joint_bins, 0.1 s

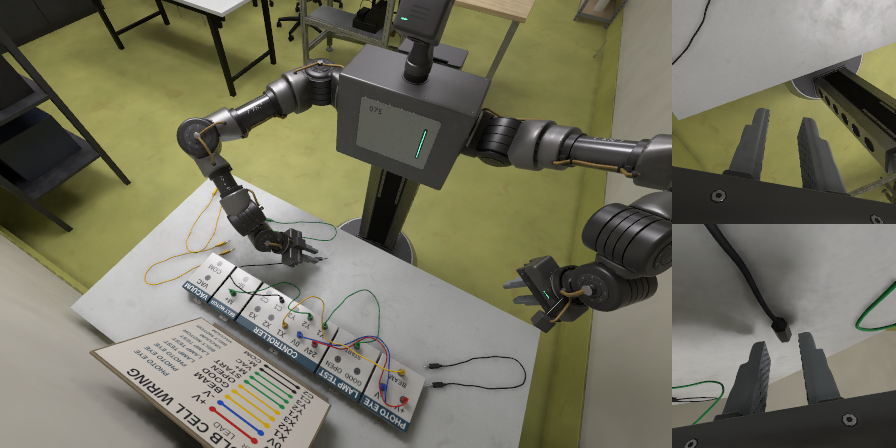R joints 86 33 -124 102 -28 26 -141, 407 -110 31, -37 61 -71, -86 -52 0, 26. L joints 146 52 -137 110 -80 46 105, 407 396 335, -19 -21 -96, -50 -82 28, 26. Torso joints 740. Base. Camera 787 137 946, -49 -22 -84, -45 89 3

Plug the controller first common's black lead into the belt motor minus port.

126 127 128 127 129 127 127 59 128 128 128 128 128 128 128 59 128 128 128 128
